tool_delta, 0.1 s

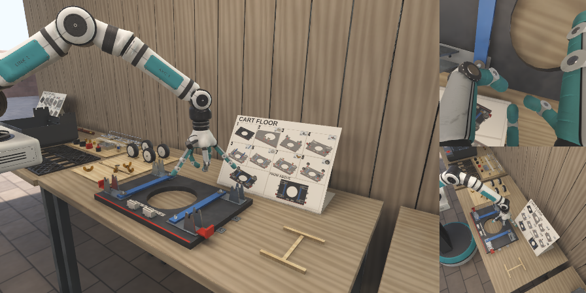R -58 359 942, 4 100 -1, -26 1 97, 33, tips 0 -24 132, 109 -35 133, 14 20 132, -15 20 133, -107 -35 134. Base. Camera 464, 0 28 96, 100 -1 0

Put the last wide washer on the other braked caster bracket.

R542549495499501495501t500500500i503499497m500500500r500500500l496499495 B500500500
